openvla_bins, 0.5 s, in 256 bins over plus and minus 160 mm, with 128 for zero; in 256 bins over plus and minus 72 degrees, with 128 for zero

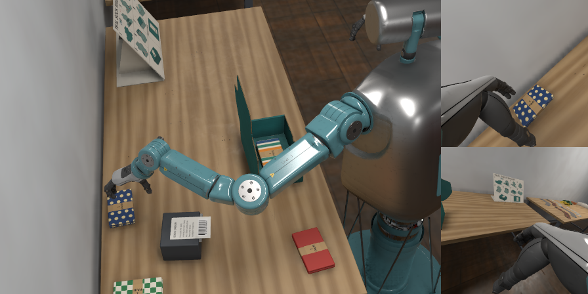R 517 -374 1948, -21 88 42, -76 -42 49, 91, tips 15 -6 125, 21 100 126, 4 100 126. L -266 132 1628, 7 60 80, 100 -6 -4, 90, tips 15 6 124, 21 -99 125, 4 -99 125. Base. Camera 2119, -7 -70 -71

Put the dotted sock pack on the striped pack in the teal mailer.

128 128 128 128 128 128 241 128 128 128 128 128 128 128 128 128 96 133 135 132 118 117 240 128 128 128 128 128 128 128 128 128 128 128 128
